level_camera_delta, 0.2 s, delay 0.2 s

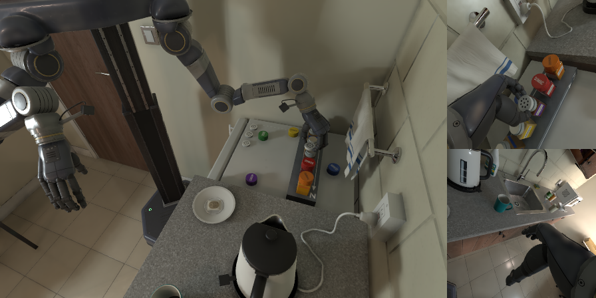R -413 489 371, 0 100 0, 32 0 -95, 96, tips 15 -12 123, 21 106 124, 4 106 125, -13 107 122, -28 104 102. L 290 645 645, -1 100 0, -62 -1 78, 33, tips 15 -21 124, 24 -69 126, 7 -68 125, -10 -43 56, -22 -41 51. Base. Camera 791, -5 71 71, 100 7 0

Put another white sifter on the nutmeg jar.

R499500500500500500500 L507508498499500499485t501490498i499506499m500504499r500500500l500500500 B500500500
